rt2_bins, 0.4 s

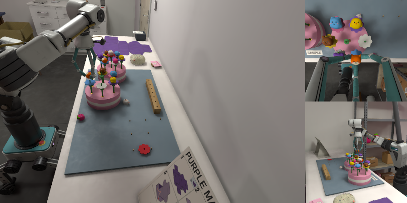R 502 -139 201, 0 0 -100, -49 -87 0, 31, tips 0 -23 198, 20 11 199, -17 9 198. Base. Camera 641 -926 652, 21 76 -62, 98 -18 11

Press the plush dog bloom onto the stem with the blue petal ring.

0 128 127 121 128 128 130 233 128 128 128 128 128 128 128 128 128 128 128 128
